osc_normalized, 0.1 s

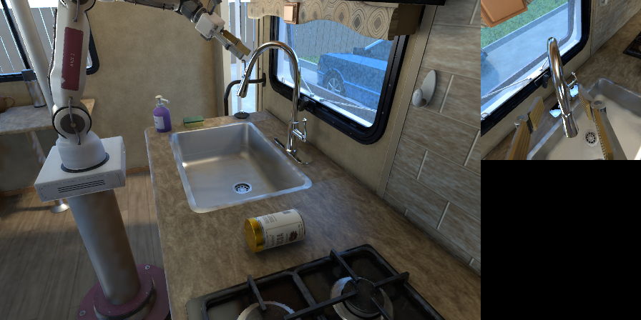R 639 -48 539, 63 -50 -60, -63 -78 0, 66. Camera 272 -1088 713, 28 82 -49, 94 -33 -2

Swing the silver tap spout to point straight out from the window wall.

[0.018, -0.015, -0.020, 0.000, 0.000, 0.000, 0.13]
